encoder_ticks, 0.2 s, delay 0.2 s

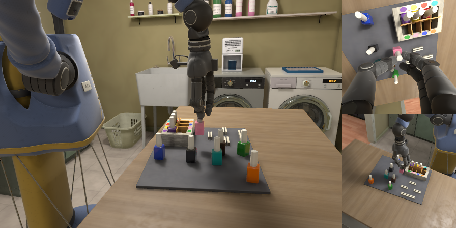R joints -14 128 20 119 -63 34 76, 610 -447 136, 6 12 -99, 41 90 13, 6, tips 0 -15 176, 15 15 178, -15 11 177. Torso joints 488. Base. Camera 506 -1176 348, 1 96 -29, 100 -2 -3
1890,3510,2273,3405,1333,2439,2908,6,0,-15,176,15,15,178,-15,11,177,488,0,0,2048

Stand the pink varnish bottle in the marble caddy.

1897,3533,2336,3480,1356,2461,2990,0,0,-11,174,15,8,176,-15,12,176,488,0,0,2048
